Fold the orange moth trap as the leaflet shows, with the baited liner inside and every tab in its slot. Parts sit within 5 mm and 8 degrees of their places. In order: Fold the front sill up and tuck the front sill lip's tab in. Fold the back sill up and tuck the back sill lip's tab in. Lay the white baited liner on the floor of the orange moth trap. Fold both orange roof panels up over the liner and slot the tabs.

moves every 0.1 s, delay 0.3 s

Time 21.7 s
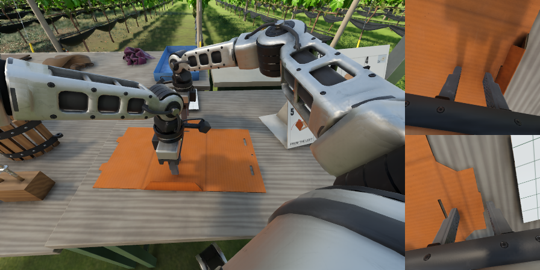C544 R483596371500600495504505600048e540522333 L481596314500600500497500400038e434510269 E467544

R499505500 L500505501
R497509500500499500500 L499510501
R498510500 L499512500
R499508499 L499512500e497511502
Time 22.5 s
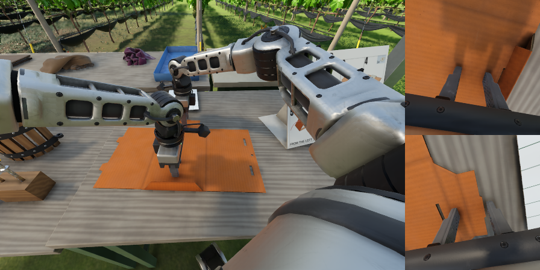C544 R482600371500600495503505600048e538524334 L480599314500600500496500400038e433513270 E467544

R500502497 L500517500499500500503
R500502496 L500517500500500500503
L500517500500500500503
L500517500500500500503
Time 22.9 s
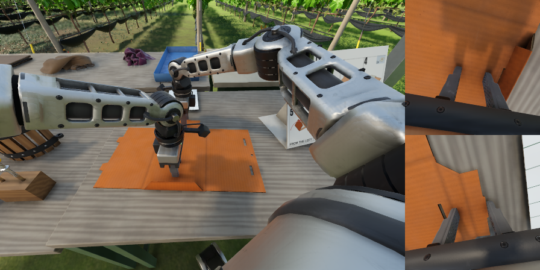C544 R482600370500600496503504600049e539524334 L480599315500600500496500400038e432515270 E467544

L500517500500500500503
L500517500500500500503
L499517500500500500503
R500503496503500500500 L499517500500500500503
R500502496506500499500 L498516500500500500503
R500499495504500499500 L498516499499500500503
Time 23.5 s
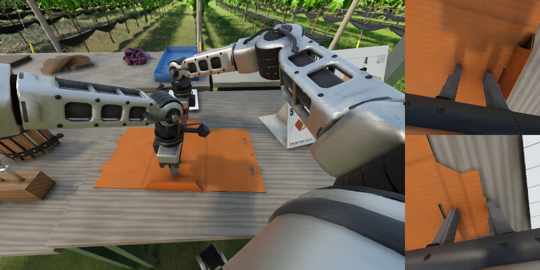C544 R482600370500600497503503600049e539523334 L480599315500600500496500400038e432514270 E467544

R500496494 L498516499499500500503
R500494493497500500500e501493499 L498516500500500500503
R500495492495500500500 L497516500500500501503
R500497490495500499500 L497516500500500501503
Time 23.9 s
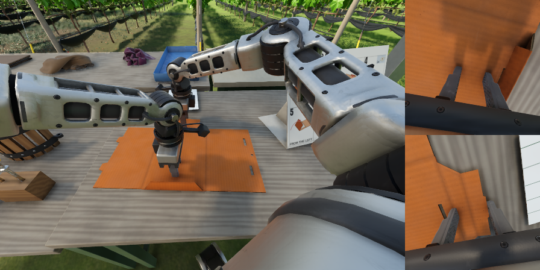C544 R482598370500600505503495600050e541521334 L480599314500600500496500400038e432515270 E467544

R500498490495500499500 L497516500500500501503
R500499490495500499500 L497516499500500500503
R500501490495500500500 L498516499499500500503
R500501490495500500500 L498516499499500501503
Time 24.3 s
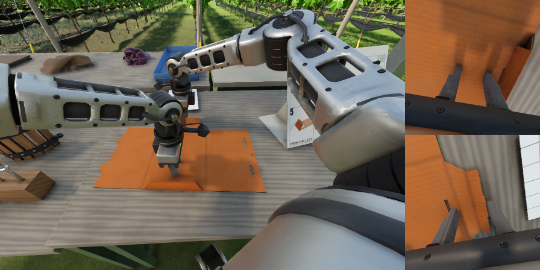C544 R482594368500600502503498600049e542518334 L480599315500600501496501400038e432514270 E467544

R500502490 L498516499500500501503
R500503490496500499500 L497516499500500501503
R500504489495500499500 L497516499499500500503
R500505490495500500500 L497516499499500500503
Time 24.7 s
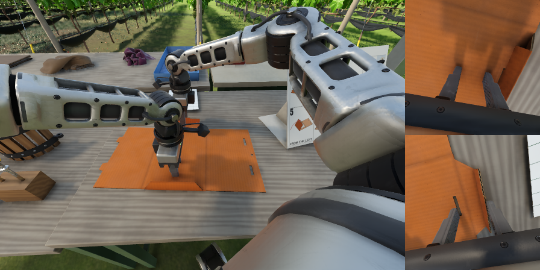C544 R482593365500600499503501600048e543517333 L480599315500600500496500400038e432515270 E467544

R500506491 L497516499499500501503
R500508492 L497516499500500501503
R500508494 L497516499500500501503
R500506497 L497516499499500501503
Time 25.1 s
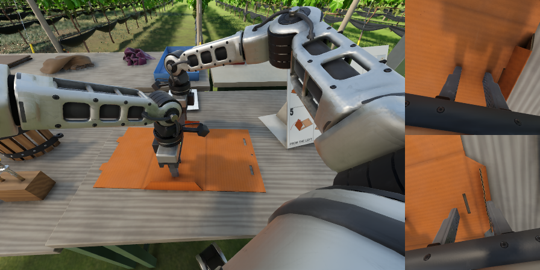C544 R481593360500600495503505600048e543517333 L480599315501600500496500400038e432515270 E467544

R500504500
R500503501499500500500
hold
hold
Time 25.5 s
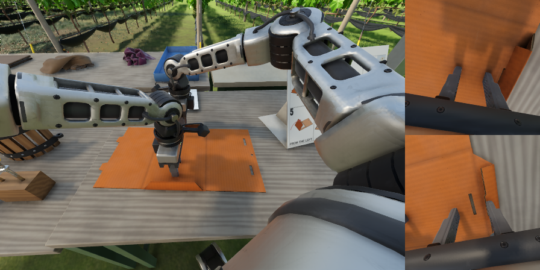C544 R481594358500600494503506600047e544517333 L480599315500600500496500400038e432515270 E467544

R500502510498500500500
R501502518497500500497
R500505521
R500508519498500500493
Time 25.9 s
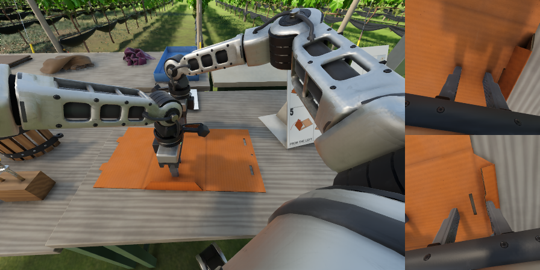C544 R482595359500600493503507600048e544518334 L480599315500600500496500400038e432515270 E467544

R499511512
R499512505
R499509499
R500506496
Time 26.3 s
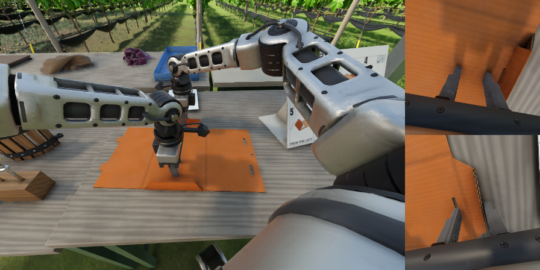C544 R482597366500599490503510599040e540522334 L480599315500600500496500400038e432515270 E467544

R500503494
R499502493
R499500495
R499496496
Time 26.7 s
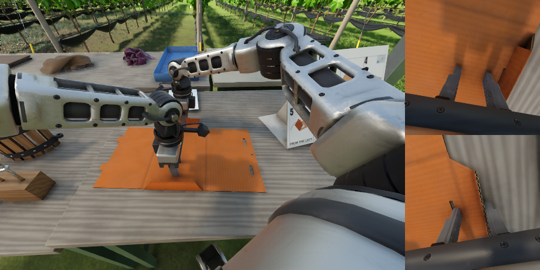C544 R482599365499600490503510599040e540523334 L480599315500600500496500400038e432515270 E467544

R499494495
R499493494
R499493493
R499494493
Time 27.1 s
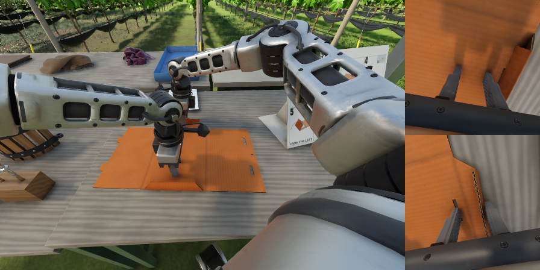C544 R482597364499600491504509600041e541521334 L480599314500600500496500400038e432514270 E467544

R499496492
R499497491
R499498489
R499500489
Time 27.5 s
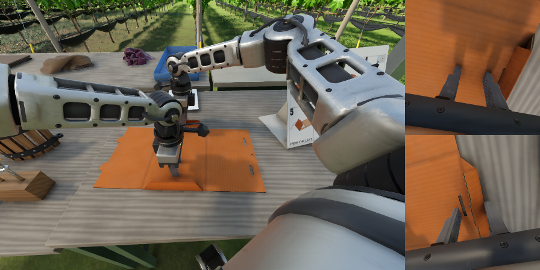C544 R482594362499600491504509600041e543519334 L480599315500600500496500400038e432515270 E467544

R499502489
R499504490
R499506491
R499508492
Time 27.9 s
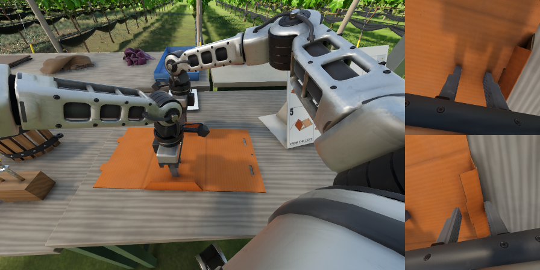C544 R482592358499600491504509600040e544518334 L480599315500600500496500400038e432515270 E467544

R499510494
R499510496498500500500
R499509501497500500500
R500508505496500500495
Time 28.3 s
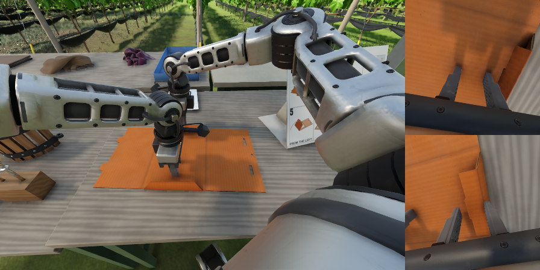C544 R481593355500600491504509600039e545518334 L480599315500600500496501400038e432515270 E467544

R500507507498500500500
R499503505503499500495e499496499
R499504505508500500500e501493499
R500504505510500500497e503493499
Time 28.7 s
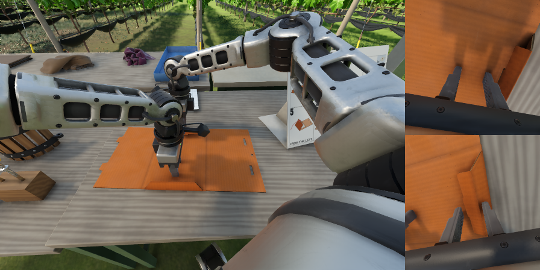C544 R482595355500599487504513599033e544519334 L480599315500600500496500400038e432515270 E467544

R500504505507500500500e502495499
R500503506503500500495
R500503507
R500503507499500500496
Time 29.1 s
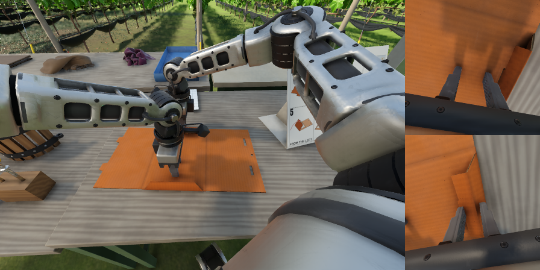C544 R481596356500600499503501600025e545517333 L480599315500600500496500400038e432515270 E467544

R500502507
R500503507500500500493
hold
R500504502
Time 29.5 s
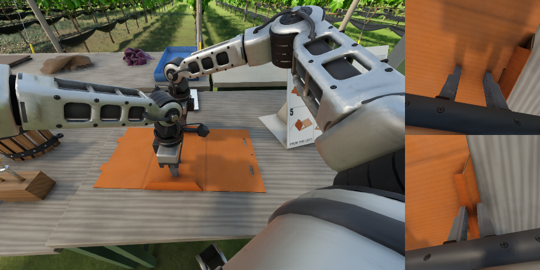C544 R481596359500600500503500600017e544517333 L480599315500600500496500400038e432515270 E467544

R500505501
R500505500
hold
R500505499
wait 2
R500504499499500499504 L498509500
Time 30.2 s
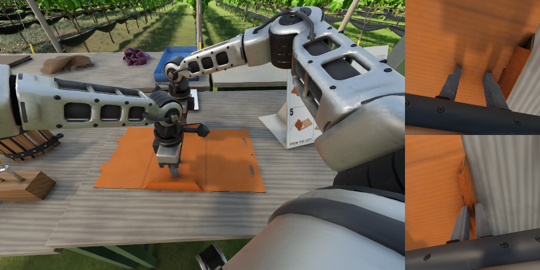C544 R481596360500600501503499600011e544517333 L480599315500600500496500400038e432515270 E467544

R500504499499500499512 L499502500
R499500500 L500490500
R500496501500500501507 L500479501500499500495
R500492501 L498473501
R500489501500500500506 L495475501500498500500
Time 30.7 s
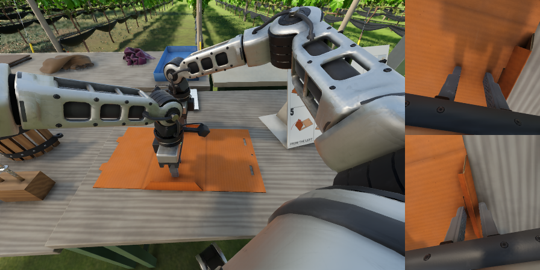C544 R482597359501600500503500600023e544517333 L480599314500600500496500400041e432514269 E467544

R500483501 L487483504500492500500
R500480504500501500500 L480493506499485499500
R498485511501505503500 L476499507499482499500
R496492519503509506500 L475501508499482499500
